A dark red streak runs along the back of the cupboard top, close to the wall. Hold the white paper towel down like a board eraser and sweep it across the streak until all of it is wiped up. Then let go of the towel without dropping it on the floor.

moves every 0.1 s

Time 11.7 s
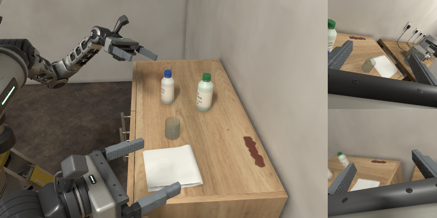C538 R494595332585507553553499415110e414652286 L481603450574507434439466428110e385646495

hold
hold
L501501498499500501500
L503502495498501502500
L505503492498502503500e509503497
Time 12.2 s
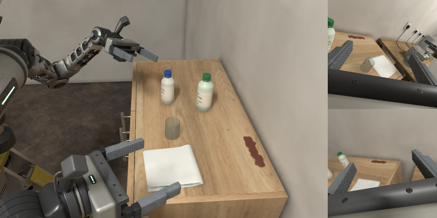C538 R494595332585507553553499415110e414652286 L482604449574507433439463430110e386646495

L507504489497502504500e513504495
L509505485496503505500e515504495
L510506481496504506500e518503495
L511506477495505508500e522503494
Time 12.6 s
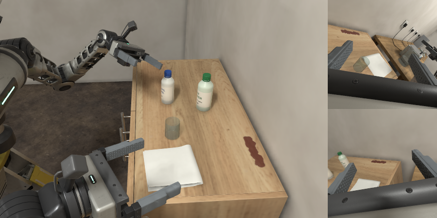C538 R494595332585507553553499415110e414652286 L486606442569509429439454435110e392647493

L512506473495505509500e525502493
L512507468496506510500e528501492
L512507463497507510500e531499491
L511507459499507511500e533496490
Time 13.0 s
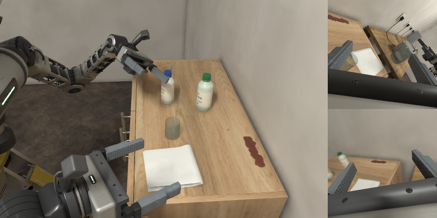C538 R494595332585507553553499415110e414652286 L491609427561515422441442444110e404648489

L510507456500507512500e535493490
L508507453502507512500e536490489
L507508450504507512500e538487488
L505509450506506511500e538484487
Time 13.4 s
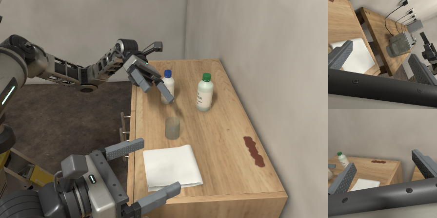C538 R494595332585507553553499415110e414652286 L494612406548528417447434447110e420644484

L502511451508505511500e537481487
L501512453511503510500e537477487
L500514456513502508500e536473486
L500516461515500507500e533470486
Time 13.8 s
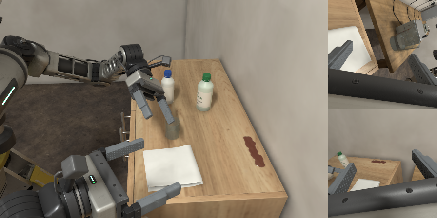C538 R494595332585507553553499415110e414652286 L495618387540548422453437438110e436634478

L501517468516498505500e530467486
L503517475517496503500e527465487
L505518481517494501500e524464487
L508517488517492499500e520464488
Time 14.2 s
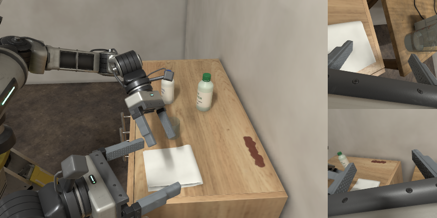C538 R494595332585507553553499415110e414652286 L496625376543567439460453421110e448620472

L510515494517491498500e517464488
L513512500516491496500e514465488
L515509505515490494500e511467489
L516506509513490493500e508469490
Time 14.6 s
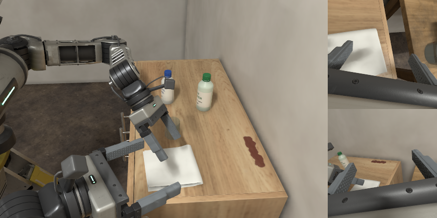C538 R494595332585507553553499415110e414652286 L502630377555575463471476408110e454605467

L516503511512490493500e506469491
L516500512511491492500e504473491
L515498513509492492500e503478491
L514497513508493493500e501479495
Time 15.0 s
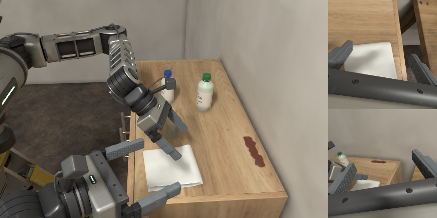C538 R494595332585507553553499415110e414652286 L509630382567572482481493402110e456593463

L512496511506494494500e501484494
L509497508504495495500e500488497
L506497506503497497500e500491497
L503498503e500495498
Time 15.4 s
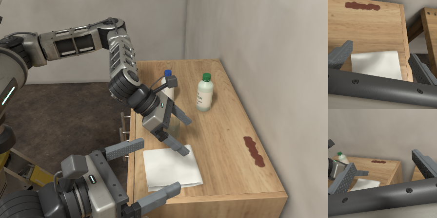C538 R494595332585507553553499415110e414652286 L513629386572568490487500401110e456587461

hold
hold
hold
L500501500
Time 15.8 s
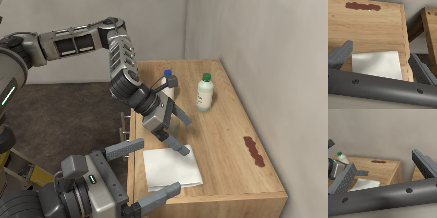C538 R494595332585507553553499415110e414652286 L513629386572569491487500401110e456587461

R500499500e504501498 L500504500e500505500
Re509503496 L500509500e500509500
Re512504495 L500513500e500513500
Re514504494 L500515500e500515500
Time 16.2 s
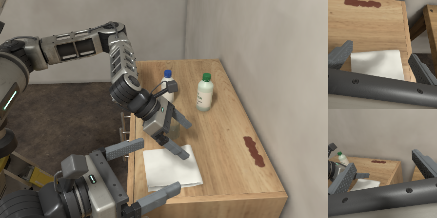C538 R494595333585507553553499415110e417653285 L513633386572569490487500401110e456591461

Re516504493 L500517500e500518500
Re517504492 L500519500e500519500
Re516504493 L500519500e500520500
Re515503494 L500519500e500519500
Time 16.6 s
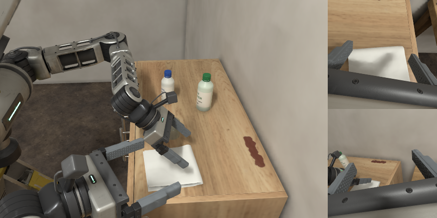C538 R494595332585507553553499415110e423655282 L513641386572569490487500401110e456599461

Re514503494 L500518500e500518500
R500500500e512502495 L500516500e500516500
Re509502496 L500513500e500513500
Re506502498 L500509500e500510500
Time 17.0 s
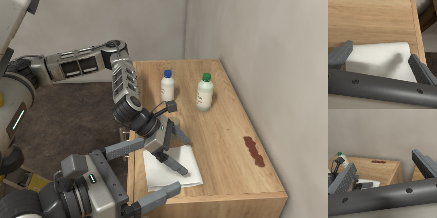C538 R494595332585507553553499415110e429656280 L513648386572569490487500401110e456606461

R500501500 L500506500
hold
hold
hold
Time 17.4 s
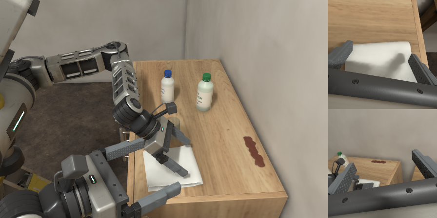C538 R494595332585507553553499415110e429656280 L513649386572568490487500401110e456607461

L500504500500499500460
L500509500500499500460
L500514500500500500469
L499516500
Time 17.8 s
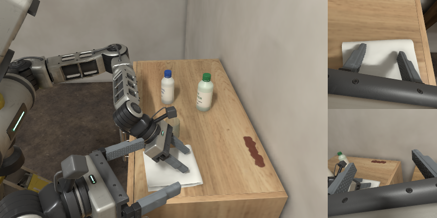C538 R494595332585507553553499415110e429656280 L513653386572568491488500401062e456609461

L499513499
L500508499
L500505500
hold
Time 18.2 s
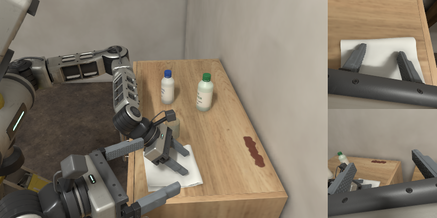C538 R494595332585507553553499415110e429656280 L513655386573568491488500401062e456611461

hold
L500505500500500501495
hold
L499504500500500501495
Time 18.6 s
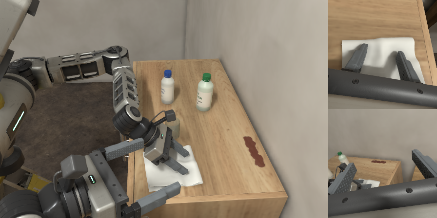C538 R494595332585507553553499415110e429657280 L513655386573567491488500401052e456611461

hold
L500503500500500501495
hold
L500503500501500501495
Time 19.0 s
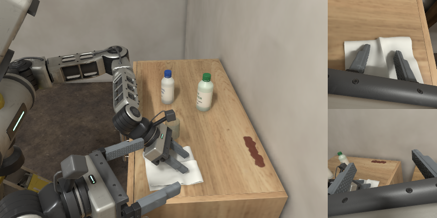C538 R494595332585507553553499415110e429657280 L513655386573567491488500401043e456611461

hold
L500503500500500501495
hold
L500503500500500501495
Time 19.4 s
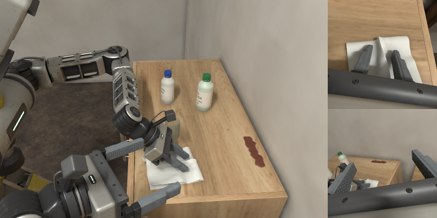C538 R494595332585507553553499415110e429656280 L513654386573568491488500401033e456611461

hold
L499502500500500501495
hold
L500502500500500501495
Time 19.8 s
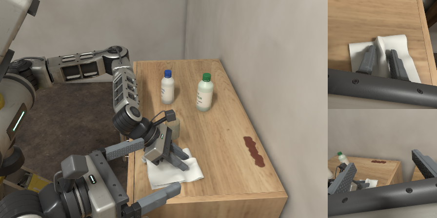C538 R494595332585507553553499415110e429656280 L513654386573568491488500401024e456611461

L500503500
L500503500501501501495
hold
L500502500500500501495
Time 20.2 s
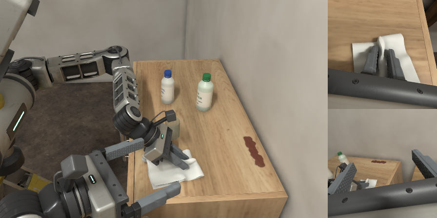C538 R494595332585507553553499415110e429656280 L513655385573568491487500401014e456611461

hold
L500503501500500500495
hold
L500503501500500501497
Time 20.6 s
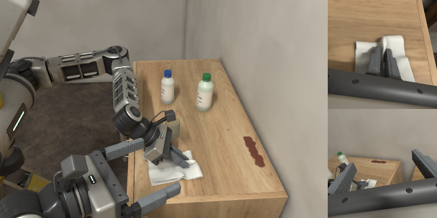C538 R494595332585507553553499415110e429656280 L513655386573567490487500401005e456611461

hold
L500503500501500501497
hold
hold
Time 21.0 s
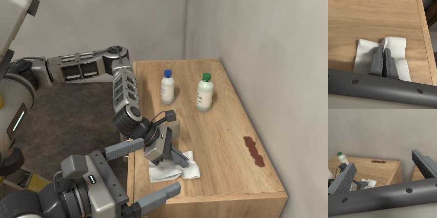C538 R494595332585507553553499415110e429656280 L513655385573568491487500401004e456611461

hold
L505496499500500500500
L512490497499501499505
L527482495499502497500
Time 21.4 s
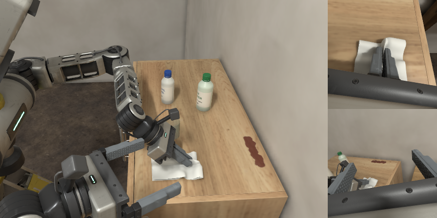C538 R494595332585507553553499415110e429657280 L516652385573567489486500401005e457610460

L540480495499503496500
L548486497499504496500
L551494500499504495500
L553499502499504495500
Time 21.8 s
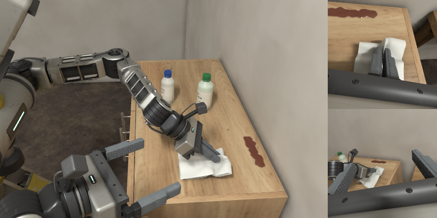C538 R494595332585507553553499415110e429656280 L537647384577563485481500402005e458610455

L553501502499504495500
L552504503499504495500
L551507503499504495500
L544509503499504495500
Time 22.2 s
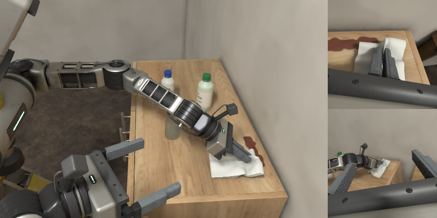C538 R494595332585507553553499415110e429656280 L559649385579557480475500403005e459615444

L534509502499504495500
L523507501499503496500
L514505501
L506503500500501499500
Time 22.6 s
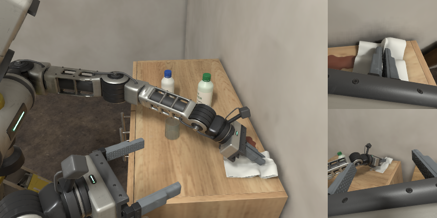C538 R494595332585507553553499415110e429656280 L567652385581554476472500404005e459619432

L502501500
hold
L500500500
L500501500
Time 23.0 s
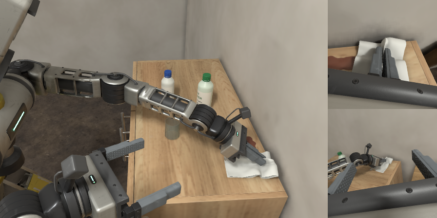C538 R494595332585507553553499415110e429656280 L568652385581554476471500404005e459619431

L500506500
L500509501
L499507506500499501500
L499503514501498502500
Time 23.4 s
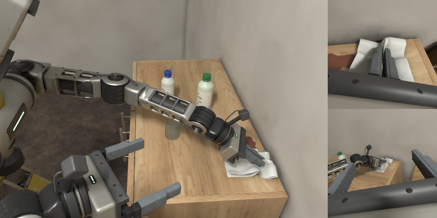C538 R494595332585507553553499415110e429656280 L567654387581554476472500404005e459620432

L499503523501497503500
L498504528501496505500
L497504532502495506500
L497504533502495505500
